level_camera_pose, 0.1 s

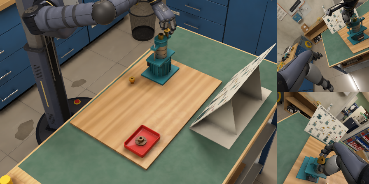R 101 1022 1452, 0 100 0, 70 0 -72, 28, tips 15 24 124, 24 66 125, 6 68 126, -10 42 56, -22 42 51. L 12 930 1803, 0 100 0, -89 0 45, 96, tips 15 12 123, 21 -106 124, 4 -106 125, -13 -107 122, -28 -104 102. Base. Camera 1261, -2 70 71, 100 3 0
R525755613500600500570500428028t500500500i500500500m500500500r500500500l500500500 L503732701500600500411500545096t500500500i500500500m500500500r500500500l500500500 B500500500

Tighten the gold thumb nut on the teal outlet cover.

R525755613500600500595500468029i500501500m500499500r500500502l500499503
